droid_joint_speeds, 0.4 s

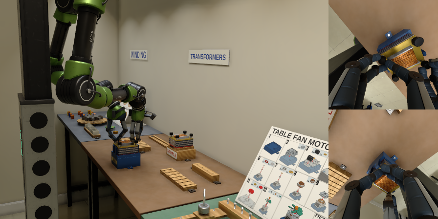R joints -34 -23 112 15 -52 162, 308 -30 950, -5 3 -100, -66 -75 1, 1, tips 0 -9 143, 12 3 143, -12 15 147. L joints -55 -32 117 -11 -48 -158, 224 30 946, -5 -3 -100, 78 -62 -2, 1, tips 0 13 143, 12 -13 147, -12 3 143. Torso joints 833. Base. Camera -216 -1375 1340, 43 88 -17, 90 -44 2

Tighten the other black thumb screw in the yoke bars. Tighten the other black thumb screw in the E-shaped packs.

[-0.01, 0.00, 0.00, -0.03, 0.00, 0.03, 1.00, 0.000, -0.015, 0.008, 0.000, 0.000, -0.001, 0.000, 0.017, 0.008, 0.00, 0.00, 0.00, 0.01, 0.00, -0.03, 1.00, 0.000, -0.003, 0.000, 0.000, 0.003, -0.002, 0.000, -0.003, 0.001, 0.000, 0.000, 0.000, 0.000]
